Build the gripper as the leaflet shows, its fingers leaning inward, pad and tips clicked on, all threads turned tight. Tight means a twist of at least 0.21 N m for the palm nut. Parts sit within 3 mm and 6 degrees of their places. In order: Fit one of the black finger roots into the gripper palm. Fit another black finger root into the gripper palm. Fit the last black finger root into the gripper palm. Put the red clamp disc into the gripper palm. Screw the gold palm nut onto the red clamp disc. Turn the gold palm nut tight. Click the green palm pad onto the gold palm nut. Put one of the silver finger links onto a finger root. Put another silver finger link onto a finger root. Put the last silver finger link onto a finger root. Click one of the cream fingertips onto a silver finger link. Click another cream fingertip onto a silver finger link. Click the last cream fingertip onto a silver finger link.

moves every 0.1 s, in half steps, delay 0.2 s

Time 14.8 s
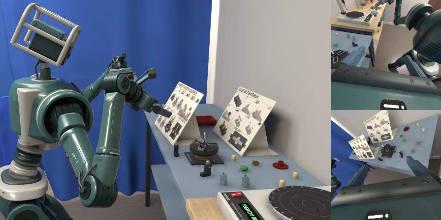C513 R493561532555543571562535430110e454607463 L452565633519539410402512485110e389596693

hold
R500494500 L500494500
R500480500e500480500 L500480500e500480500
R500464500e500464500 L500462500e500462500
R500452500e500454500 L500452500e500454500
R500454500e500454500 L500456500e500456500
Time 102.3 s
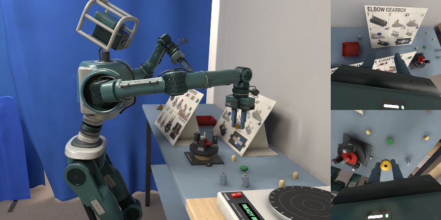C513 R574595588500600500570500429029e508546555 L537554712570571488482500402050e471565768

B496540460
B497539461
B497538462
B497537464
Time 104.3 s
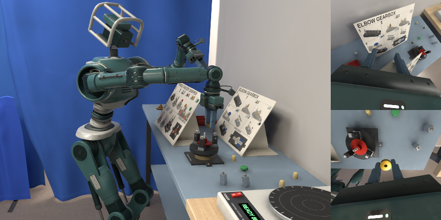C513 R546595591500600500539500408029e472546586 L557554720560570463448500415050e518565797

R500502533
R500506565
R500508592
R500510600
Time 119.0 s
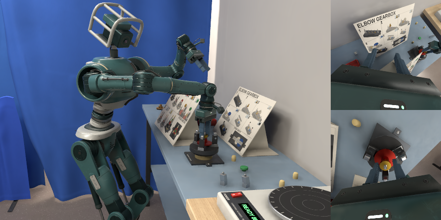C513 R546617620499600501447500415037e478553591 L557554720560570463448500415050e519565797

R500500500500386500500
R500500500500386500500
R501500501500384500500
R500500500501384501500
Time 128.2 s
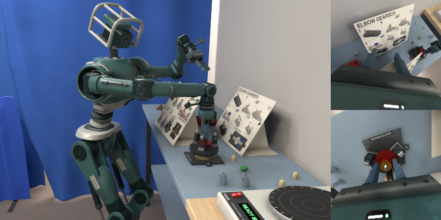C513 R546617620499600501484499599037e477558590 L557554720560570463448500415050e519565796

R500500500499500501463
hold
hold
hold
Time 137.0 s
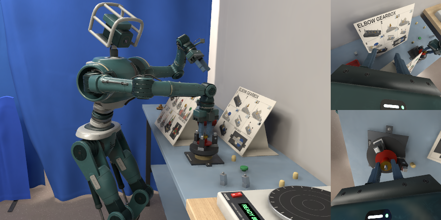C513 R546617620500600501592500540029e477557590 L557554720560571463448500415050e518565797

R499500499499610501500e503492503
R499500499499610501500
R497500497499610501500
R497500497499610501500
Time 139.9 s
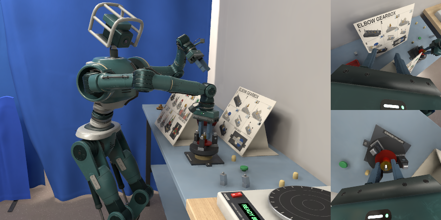C513 R546617620500600500428500569030e478550591 L557554720560570463448500415050e519565797

hold
R500500500500502500510
R500500500500502500507
hold
hold
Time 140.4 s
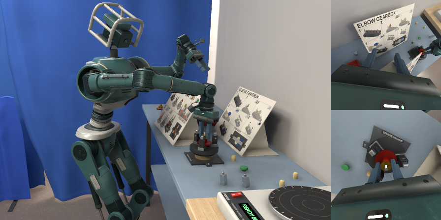C513 R546617620500600500430500572030e478550591 L557554720560570463448500415050e519565797

R500500500500476500500
R500500500501434501500
R500500500501402501500
R500500500501392499500
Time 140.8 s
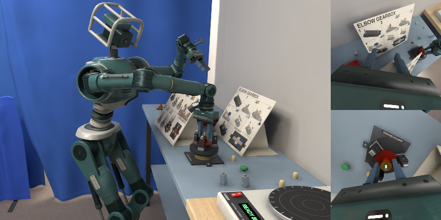C513 R546617620500600500426500568036e478550591 L557554720560570463448500415050e519565797

R500500500501392499500
R499502499500392500500
R500500500500392500500e500500500
R500500500500390500500
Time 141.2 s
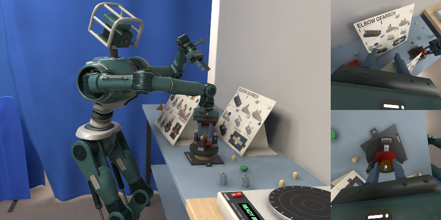C513 R546617620500600501400500501036e477552591 L557554720560570463448500415050e519565797

R501500501500390500500
R499502501501390501500
R500500500503390500500
R500500500501392499500
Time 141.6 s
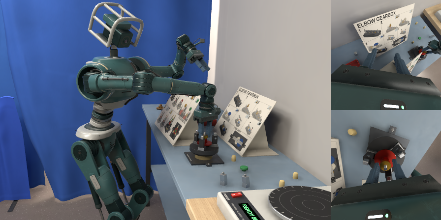C513 R546617620500600500428500430036e478553591 L557554720560570463448500415050e518565797

R500500500501392499500
R500500500500390500500
R500500500500390500500
R500500500500390500500
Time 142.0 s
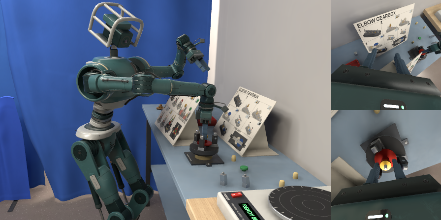C513 R546617620500600501499501400036e477555590 L557554720560570463448500415050e518565797

R500500500501416501500
R500500500500456500500
hold
hold
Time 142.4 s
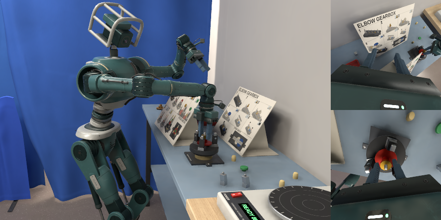C513 R546617620500600500566501425036e477556590 L557554720560570463448500415050e518565797

R500500500500502500464
hold
hold
hold
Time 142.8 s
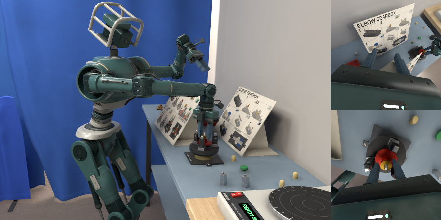C513 R546617620500600500570500429031e477556590 L557554720560570463448500415050e518565797

R500500500500518500500
R500500500500550500500
R500500500500556500500
R500500500500534500500
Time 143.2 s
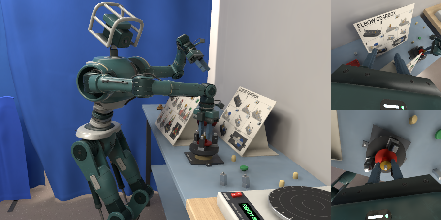C513 R546618620500600500567500426029e477556590 L557554720560571463448500415050e518565797

Re501494501
hold
hold
hold
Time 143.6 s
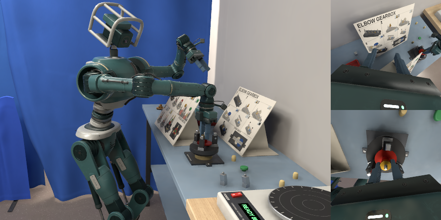C513 R546618620500600500545500411027e477556590 L557554720560571463448500415050e518565797

R500500500500544500500
R500500500500582500500
R500500500500568500500
R500498500500530500500
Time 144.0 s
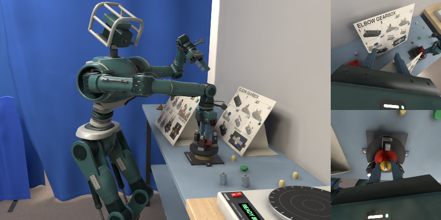C513 R546618620500600500536500407027e477555590 L557554720560571463448500415050e518565797

hold
hold
hold
hold
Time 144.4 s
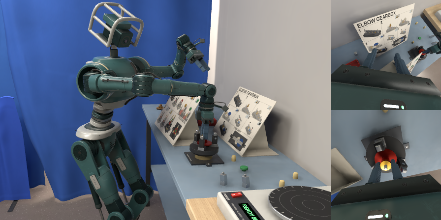C513 R546618620500600501507501400028e477555590 L557554720560571463448500415050e518565797

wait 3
R500498500500502500510
R500498500500502500509
hold
R500500500
hold
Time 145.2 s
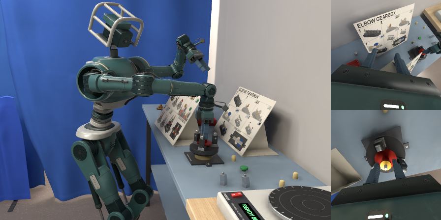C513 R546617620500600501507501400037e477555590 L557554720560570463448500415050e518565797

hold
hold
hold
R500502500
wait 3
R503474497500500497500
R510452491500500492500
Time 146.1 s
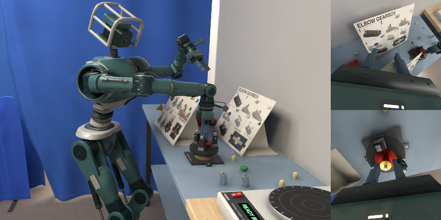C513 R546617620500600501506501400037e477555590 L557554720560571463448500415050e518565797

R530456470502498479500
R546482450501496469523
R555502439503496465500
R557510440503496465500
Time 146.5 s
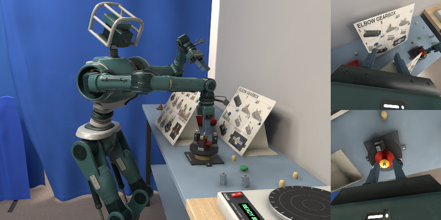C513 R548610617507600501507501400037e476552588 L557554720560570463448500415050e518565797

R557514440503496465500
R555518442502496463500
R554522443503498462500
R555526445505498463500
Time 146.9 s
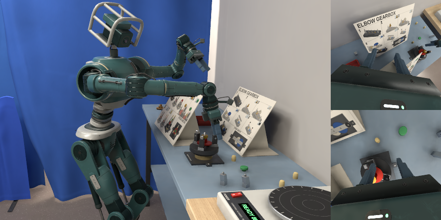C513 R560612605531595504510501401060e471556583 L557554720560570463448500415050e518565797

R553532449505496463500
R550540454505496463500
R546550464505496463500
R539556475505496463500
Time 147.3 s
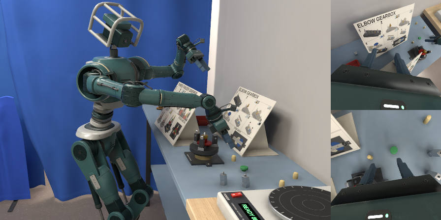C513 R571617593555583507512500401060e467564580 L557554720560570463448500415050e518565797

R529554487504498472500
R520544495504498480500
R511526501501500489500
hold
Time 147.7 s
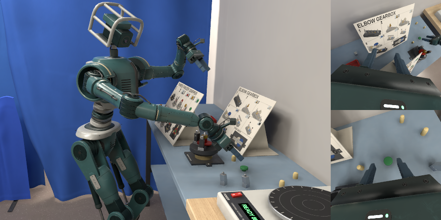C513 R579628587572568511515500401060e466576580 L557554720560571463448500415050e518565797

hold
hold
hold
hold
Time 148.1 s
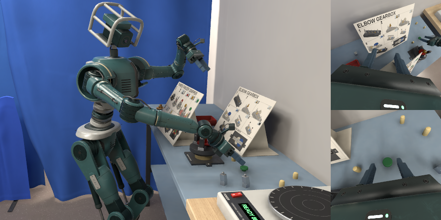C513 R581631587576565511515499401060e466579581 L557554720560570463448500415050e518565797

hold
R510512499501500499500
R521526500
R527538503
R527536503500498500486
R518528502
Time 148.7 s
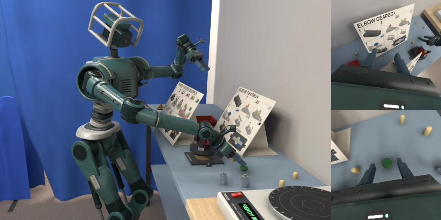C513 R583633587576564511515500401060e468581584 L557554720560570463448500415050e518565797

R513518502
hold
R501504501
hold
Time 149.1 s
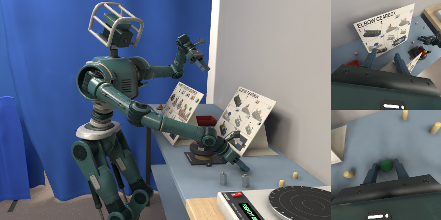C513 R587639587576564512516500401046e473586591 L557554720560571463448500415050e518565797

R500500500500502500460
R500500500500502500460
R500498500500500500460
hold
